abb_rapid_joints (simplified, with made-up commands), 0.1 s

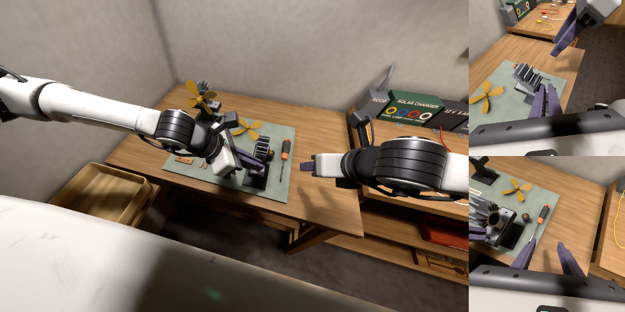R joints 83 50 -93 132 -130 76 73, 456 -138 148, 52 13 -84, 24 -97 0, 56. L joints 89 50 -107 129 -126 36 35, 419 24 149, 35 -61 -71, -87 -49 0, 8. Torso joints 390. Base. Head 15 53. Camera 142 19 550, 58 16 -80, 26 -97 0
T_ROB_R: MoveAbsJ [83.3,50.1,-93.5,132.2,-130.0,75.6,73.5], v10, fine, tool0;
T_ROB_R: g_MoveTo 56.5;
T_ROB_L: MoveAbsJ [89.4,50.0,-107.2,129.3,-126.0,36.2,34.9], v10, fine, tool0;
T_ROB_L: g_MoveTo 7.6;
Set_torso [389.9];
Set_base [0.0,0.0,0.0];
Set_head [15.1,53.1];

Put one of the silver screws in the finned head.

T_ROB_L: MoveAbsJ [88.6,49.7,-107.1,129.0,-127.0,36.1,35.3], v40, fine, tool0;
T_ROB_L: g_MoveTo 0.0;
Set_base [-0.1,0.0,0.0];
